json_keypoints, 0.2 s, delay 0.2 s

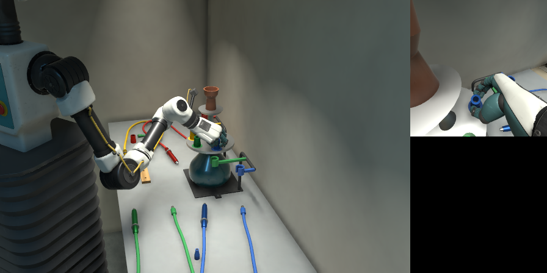R 472 -421 224, 54 3 -84, 6 -100 0, 25, tips 16 26 124, 24 66 126, 7 67 125, -10 42 56, -22 42 51. Base. Camera -749 -1051 922, 78 44 -44, 49 -87 1
{"arm": {"points": [407.5, -425.1, 324.9, 470.9, -398.7, 224.0, 473.5, -443.5, 223.9], "thumb": [16.0, 26.3, 124.1], "index": [24.5, 65.5, 125.7], "middle": [6.6, 66.9, 124.9], "ring": [-10.3, 42.2, 55.9], "little": [-21.9, 41.9, 51.2]}, "base": [0.0, 0.0, 0.000]}

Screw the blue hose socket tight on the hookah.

{"arm": {"points": [423.7, -467.0, 326.2, 456.1, -406.0, 225.5, 487.0, -440.0, 225.3], "thumb": [15.7, 26.2, 124.1], "index": [24.5, 65.8, 125.7], "middle": [6.6, 67.4, 124.9], "ring": [-10.1, 42.1, 55.9], "little": [-21.4, 41.4, 52.0]}, "base": [0.1, 0.0, 0.000]}
